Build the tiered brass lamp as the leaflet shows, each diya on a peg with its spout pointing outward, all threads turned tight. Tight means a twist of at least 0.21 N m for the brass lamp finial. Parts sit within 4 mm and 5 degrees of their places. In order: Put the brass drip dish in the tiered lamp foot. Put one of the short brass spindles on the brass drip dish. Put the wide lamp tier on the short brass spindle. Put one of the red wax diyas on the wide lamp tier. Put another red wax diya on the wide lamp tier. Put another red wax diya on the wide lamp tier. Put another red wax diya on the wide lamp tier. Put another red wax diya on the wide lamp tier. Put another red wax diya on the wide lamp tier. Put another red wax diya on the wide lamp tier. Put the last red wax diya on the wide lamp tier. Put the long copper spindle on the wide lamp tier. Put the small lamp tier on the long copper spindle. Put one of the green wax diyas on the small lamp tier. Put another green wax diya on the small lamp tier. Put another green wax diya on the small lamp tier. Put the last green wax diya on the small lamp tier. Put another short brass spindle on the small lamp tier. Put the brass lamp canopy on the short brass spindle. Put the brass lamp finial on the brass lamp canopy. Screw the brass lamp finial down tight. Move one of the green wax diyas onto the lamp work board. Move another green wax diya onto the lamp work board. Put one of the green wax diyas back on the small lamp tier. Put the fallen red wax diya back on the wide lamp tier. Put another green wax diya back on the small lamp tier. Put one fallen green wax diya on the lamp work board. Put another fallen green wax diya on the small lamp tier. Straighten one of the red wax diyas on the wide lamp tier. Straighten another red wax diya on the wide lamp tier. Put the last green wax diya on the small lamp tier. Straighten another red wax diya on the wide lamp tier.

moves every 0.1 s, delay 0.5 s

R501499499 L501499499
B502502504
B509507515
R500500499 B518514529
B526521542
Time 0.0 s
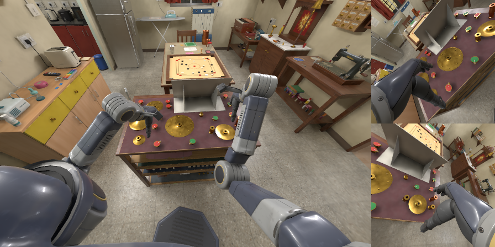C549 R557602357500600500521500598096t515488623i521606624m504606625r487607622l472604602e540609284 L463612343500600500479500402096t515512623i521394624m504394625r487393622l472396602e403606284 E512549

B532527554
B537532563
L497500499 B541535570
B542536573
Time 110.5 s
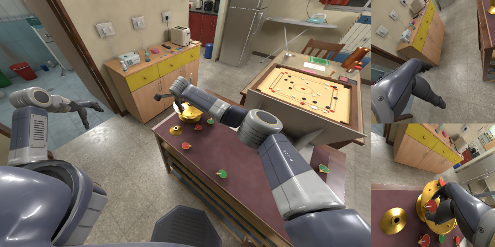C549 R494620382513599503482500598024t516520624i516573626m506545563r490543556l478542551e554571304 L386614356500600500487500401096t515512623i521394624m504394625r487393622l472396602e390600264 E512549

Rm500499505r500500504l500500503
Rm500499504r500500502l500500502
Rr500500502
Rm500500501
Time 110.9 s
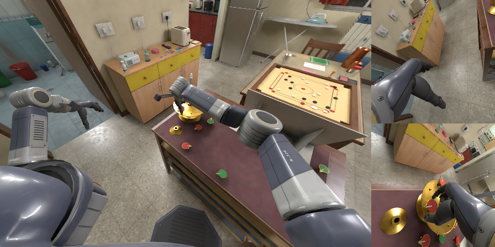C549 R494620382513599502482500598031t516515624i516579626m506544567r490541559l478541553e554571304 L386614356500600500487500401096t515512623i521394624m504394625r487393622l472396602e390600264 E512549

Rr500500502l500500501
R501497498
R505487497
R512477494l501499501
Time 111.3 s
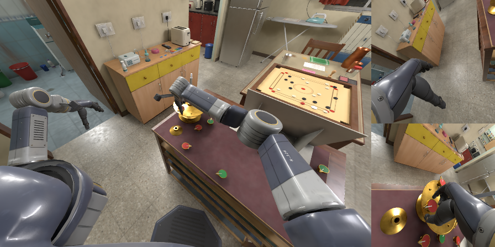C549 R494620382513599502482500598033t515514624i515580626m506544573r490541564l478540558e554571304 L386614356500600500487500401096t515512623i521394624m504394625r487393622l472396602e390600264 E512549

R526476487
R540482479e546496496
R549490476
R551497475
R550501475e549508482
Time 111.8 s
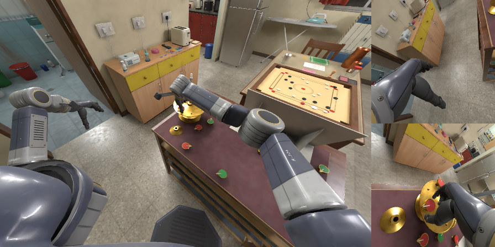C549 R495617381513599503482500598033t515514624i515580626m506544574r490541566l478540559e555570304 L386614356500600500487500401096t515512623i521394624m504394625r487393622l472396602e390600264 E512549

R550502475e547508478
R550502475e544508475
R550502475e543507471
R550502475e540507468
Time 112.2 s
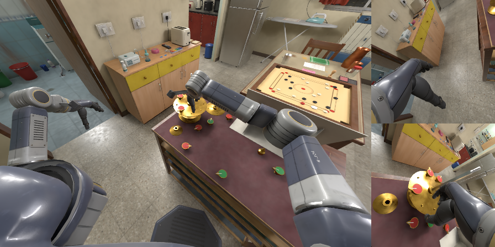C549 R512610373513599503482499598033t515514624i515580626m506544574r490541566l479539560e573569302 L386614356500600500487500401096t515512623i521394624m504394625r487393622l472396602e390600264 E512549

R550501475e537507465
R550502475e534508462
R550502475e531507460
R550502475e527507458
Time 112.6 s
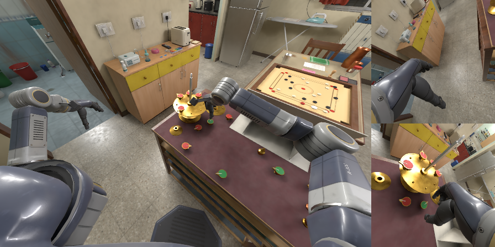C549 R533611362513599503482499598033t515514624i515580626m506544574r490541566l479539560e594573292 L386614356500600500487500401096t515512623i521394624m504394625r487393622l472396602e390599264 E512549

R550501475e524505456
R549501476e520503456
R547502477
R539501480
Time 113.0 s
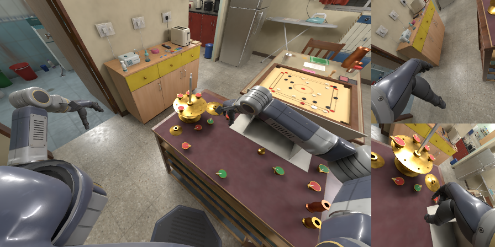C549 R555612352513599503482499598033t515514624i515580626m506544574r490541566l479539560e611576277 L386614356500600500487500401096t515512623i521394624m504394625r487393622l472396602e390600264 E512549

R528500485
R515500492
hold
hold
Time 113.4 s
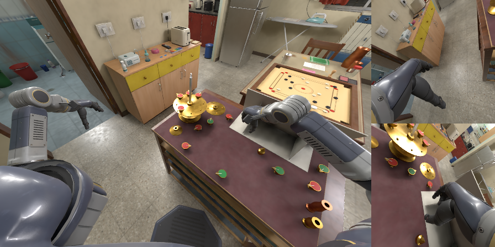C549 R576613342513599503482500598033t515514624i515580626m506544574r490541566l479539560e622579257 L386613356500600500487500401096t515512623i521394624m504394625r487393622l472396602e389600264 E512549

hold
hold
hold
hold
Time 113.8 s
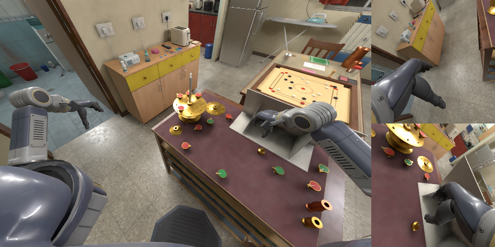C549 R586613337513599503482500598033t515514624i515580626m506544574r490541566l479539560e625581245 L386613357500600500487500401096t515512623i521394624m504394625r487393622l472396602e389600264 E512549

R500500499
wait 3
B501502497
B503510489
B506522478
B509533467
B512542457
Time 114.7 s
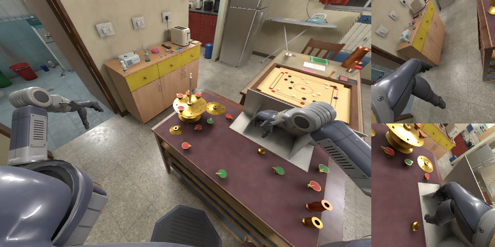C549 R586613337513599503482500598033t515514624i515580626m506544574r490541566l479539560e625581245 L386613357500600500487500401096t515512623i521394624m504394625r487393622l472396602e389600264 E512549

R496499501 B515550448
B517556442
B519559438
B519560436
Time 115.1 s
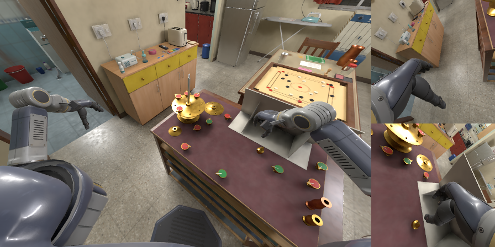C549 R586614337513599503482500598033t515514624i515580626m506544574r490541566l479539560e623581246 L385613357500600501487500401096t515512623i521394624m504394625r487393622l472396602e388600265 E512549

B519560436
B518558439
B517554443
B515547450
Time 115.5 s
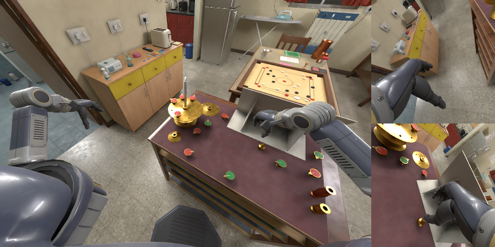C549 R586613337513599503482500598033t515514624i515580626m506544574r490541566l479539560e625581246 L386613357500600500487500401096t515512623i521394624m504394625r487393622l472396602e389600265 E512549

B512539458
B509530469
B505520480
B502508491
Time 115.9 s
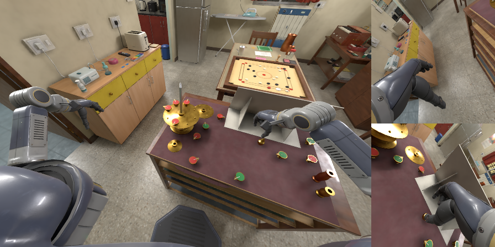C549 R586613337513599503482500598033t515514624i515580626m506544574r490541566l479539560e625581245 L386614357500600500487500401096t515512623i521394624m504394625r487393622l472396602e390599264 E512549

hold
hold
hold
hold
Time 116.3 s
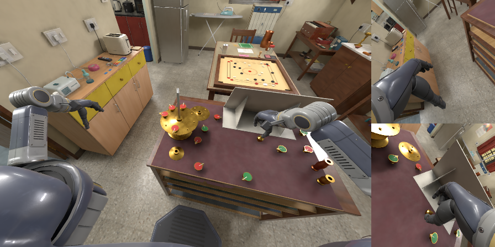C549 R587613337513599502482500598033t515514624i515580626m506544574r490541566l479539560e625581244 L386614356500600500487500401096t515512623i521394624m504394625r487393622l472396602e390599264 E512549

hold
hold
hold
hold
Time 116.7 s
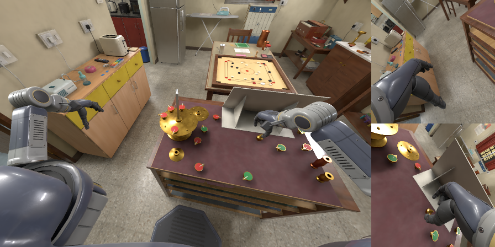C549 R586613337513599503482500598033t515514624i515580626m506544574r490541566l479539560e624581245 L386613356500600500487500401096t515512623i521394624m504394625r487393622l472396602e389600264 E512549

hold
R513503498500502501500t500499500i500501500
R526507498500505503500
R539511497500507505500
